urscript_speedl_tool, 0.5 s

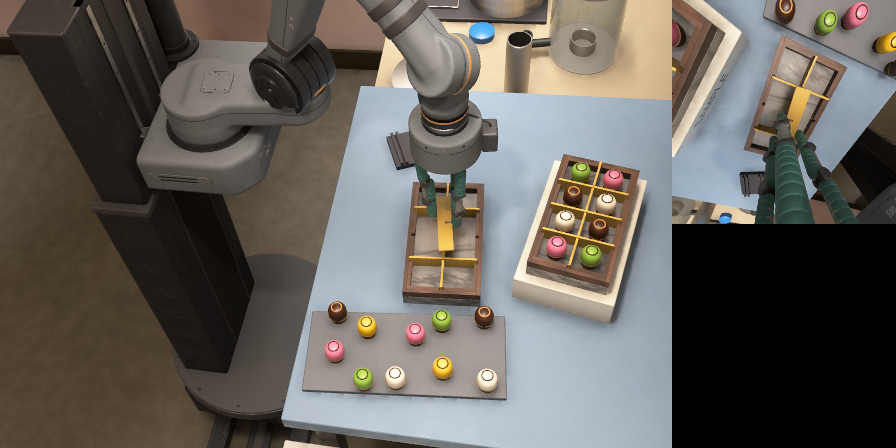R 52 1021 783, 1 100 0, -55 0 -83, 33. Base. Camera 1947, -10 80 60, 99 12 0

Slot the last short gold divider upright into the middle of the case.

speedl(in_tool([-0.077, -0.041, 0.001, -0.01, 0.00, -0.64]), a=5)
rq_move(196)
set_base([0.000, 0.000, 0.000])
